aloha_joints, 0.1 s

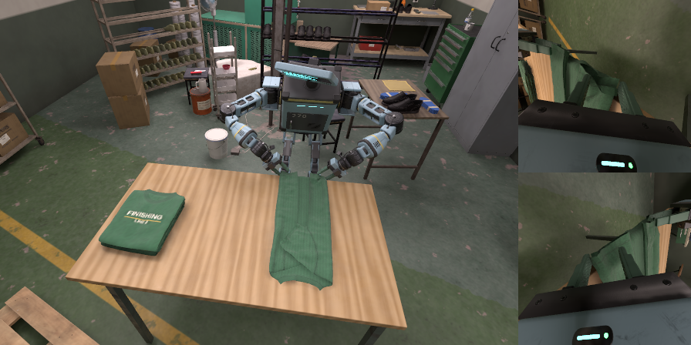R joints 118 48 -104 99 -55 42 -149, 527 -121 13, 1 71 -70, 4 70 71, 50. L joints 124 43 -113 96 -47 40 -155, 531 101 11, -2 -70 -71, 0 71 -70, 50. Torso joints 341. Base. Camera 1749 -118 1045, -75 -9 -65, -13 99 1
[2.160, 0.746, -1.969, 1.672, -0.816, 0.692, -2.707, 0.46, 2.053, 0.840, -1.815, 1.719, -0.967, 0.740, -2.593, 0.45, 0.341, 0.000, 0.000, 0.000]

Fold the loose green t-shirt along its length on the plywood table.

[2.160, 0.747, -1.969, 1.672, -0.816, 0.692, -2.706, 0.40, 2.053, 0.840, -1.815, 1.719, -0.967, 0.740, -2.593, 0.40, 0.341, 0.000, 0.000, 0.000]
